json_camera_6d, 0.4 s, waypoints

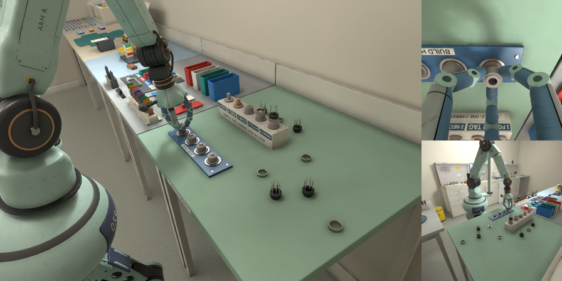R -98 -49 936, 24 78 59, -1 -60 80, 22, tips 0 -17 147, 17 10 146, -17 10 146. Base. Camera 497, -11 -83 -54
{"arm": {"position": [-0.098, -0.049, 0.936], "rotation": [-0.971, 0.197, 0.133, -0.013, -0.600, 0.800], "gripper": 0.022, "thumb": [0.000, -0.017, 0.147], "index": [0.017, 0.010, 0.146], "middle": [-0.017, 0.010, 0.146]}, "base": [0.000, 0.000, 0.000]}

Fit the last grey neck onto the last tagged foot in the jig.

{"arm": {"position": [-0.092, -0.047, 0.940], "rotation": [-0.992, 0.108, 0.069, -0.003, -0.557, 0.830], "gripper": 0.007, "thumb": [0.000, -0.008, 0.143], "index": [0.007, 0.003, 0.141], "middle": [-0.006, 0.003, 0.140]}, "base": [0.000, 0.000, 0.000]}
